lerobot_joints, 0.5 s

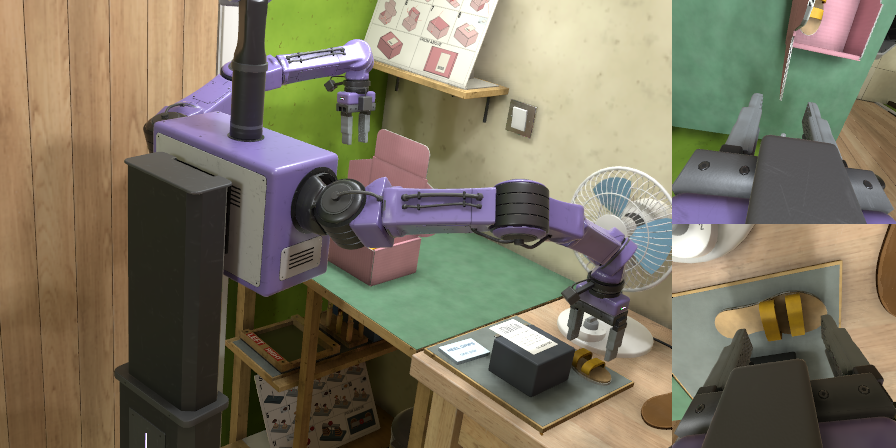R joints 134 66 16 77 -44 -71 24, 497 -568 76, 7 -1 -100, -18 -98 0, 80. L joints 107 23 79 44 -27 -120 -36, 648 215 271, -5 -14 -99, -99 15 2, 47. Torso joints 816. Base. Camera -941 -1040 864, 72 58 -38, 66 -75 10
{"right_j1.pos": 133.7, "right_j2.pos": 65.5, "right_j3.pos": 16.2, "right_j4.pos": 76.6, "right_j5.pos": -44.2, "right_j6.pos": -70.8, "right_j7.pos": 23.8, "right_grip.pos": 85, "left_j1.pos": 106.6, "left_j2.pos": 22.8, "left_j3.pos": 78.5, "left_j4.pos": 43.9, "left_j5.pos": -26.5, "left_j6.pos": -120.2, "left_j7.pos": -35.9, "left_grip.pos": 50, "t1.pos": 815.7, "forward.pos": 0.0, "left.pos": 0.0, "turn_left.pos": 0.0}

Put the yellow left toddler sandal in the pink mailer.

{"right_j1.pos": 125.0, "right_j2.pos": 64.6, "right_j3.pos": 19.3, "right_j4.pos": 74.4, "right_j5.pos": -45.3, "right_j6.pos": -64.2, "right_j7.pos": 21.0, "right_grip.pos": 35, "left_j1.pos": 106.6, "left_j2.pos": 22.4, "left_j3.pos": 78.5, "left_j4.pos": 43.2, "left_j5.pos": -26.4, "left_j6.pos": -120.5, "left_j7.pos": -35.9, "left_grip.pos": 50, "t1.pos": 815.4, "forward.pos": 0.0, "left.pos": 0.0, "turn_left.pos": 0.0}
